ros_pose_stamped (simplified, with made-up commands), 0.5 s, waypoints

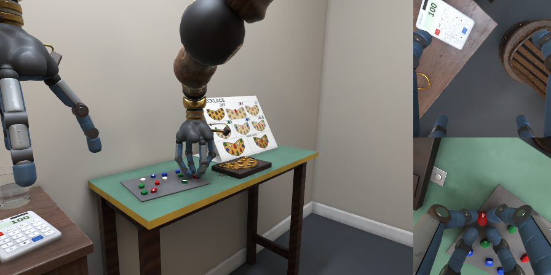R 698 -280 33, 0 -1 -100, 23 97 -1, 27, tips 0 -23 179, 23 0 178, 0 23 179, -23 0 179. L 468 220 223, 0 0 -100, 0 -100 0, 195, tips 0 110 179, 110 0 179, 0 -110 179, -110 0 179. Camera -3 240 323, 76 -62 -20, -63 -78 0
right_pose: {position: {x: 0.6981, y: -0.2795, z: 0.0330}, orientation: {x: 0.114, y: 0.993, z: -0.003, w: 0.002}}
right_gripper: {position: 0.0267}
right_thumb: {thumb_x: 0.0000, thumb_y: -0.0231, thumb_z: 0.1789}
right_index: {index_x: 0.0234, index_y: 0.0000, index_z: 0.1785}
right_middle: {middle_x: 0.0003, middle_y: 0.0231, middle_z: 0.1792}
right_ring: {ring_x: -0.0230, ring_y: 0.0001, ring_z: 0.1788}
left_pose: {position: {x: 0.4684, y: 0.2199, z: 0.2231}, orientation: {x: 1.000, y: 0.000, z: -0.001, w: 0.001}}
left_gripper: {position: 0.1954}
left_thumb: {thumb_x: 0.0000, thumb_y: 0.1098, thumb_z: 0.1788}
left_index: {index_x: 0.1098, index_y: 0.0000, index_z: 0.1788}
left_middle: {middle_x: 0.0000, middle_y: -0.1098, middle_z: 0.1788}
left_ring: {ring_x: -0.1098, ring_y: 0.0000, ring_z: 0.1788}

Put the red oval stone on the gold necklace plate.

right_pose: {position: {x: 0.6974, y: -0.2802, z: 0.0217}, orientation: {x: 0.114, y: 0.993, z: -0.004, w: 0.002}}
right_gripper: {position: 0.0225}
right_thumb: {thumb_x: 0.0000, thumb_y: -0.0201, thumb_z: 0.1789}
right_index: {index_x: 0.0214, index_y: 0.0000, index_z: 0.1785}
right_middle: {middle_x: -0.0004, middle_y: 0.0197, middle_z: 0.1788}
right_ring: {ring_x: -0.0200, ring_y: 0.0001, ring_z: 0.1788}
left_pose: {position: {x: 0.4687, y: 0.2202, z: 0.2229}, orientation: {x: 1.000, y: 0.000, z: -0.001, w: 0.000}}
